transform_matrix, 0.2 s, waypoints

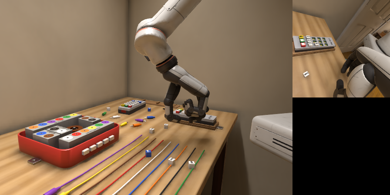R 340 296 53, 1 4 -100, -17 -98 -4, 11, tips 24 43 154, 25 90 157, 8 61 105, -14 57 93, -30 56 84. Base. Camera -249 635 281, 92 -32 -21, -32 -95 3
matrix: 0.985 -0.171 0.011 0.340 -0.171 -0.984 0.038 0.296 0.004 -0.039 -0.999 0.053; gripper: 0.011; thumb: 0.024 0.043 0.154; index: 0.025 0.090 0.157; middle: 0.008 0.061 0.105; ring: -0.014 0.057 0.093; little: -0.030 0.056 0.084
base: 0.000 0.000 0.000

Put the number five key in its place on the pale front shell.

matrix: 0.995 0.098 -0.002 0.287 0.098 -0.995 0.030 0.335 0.001 -0.030 -1.000 0.053; thumb: 0.024 0.044 0.154; index: 0.025 0.091 0.156; middle: 0.008 0.062 0.106
